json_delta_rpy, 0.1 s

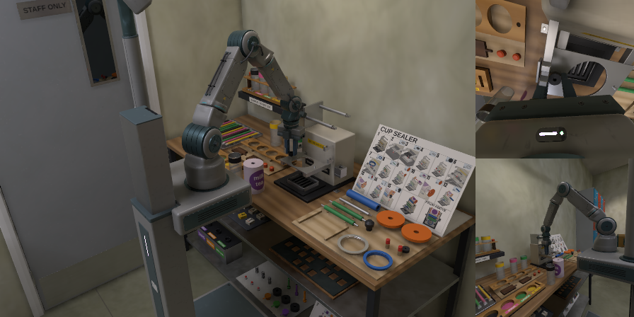R 529 73 908, 0 0 -100, 30 -95 0, 26. Base. Camera -618 -1255 1785, 49 75 -46, 82 -57 -7

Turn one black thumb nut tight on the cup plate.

{"arm": {"position": {"x": 0.4, "y": -0.3, "z": -0.1}, "rotation": {"roll": 0.2, "pitch": 0.2, "yaw": -12.0}, "grip": 0.20}}
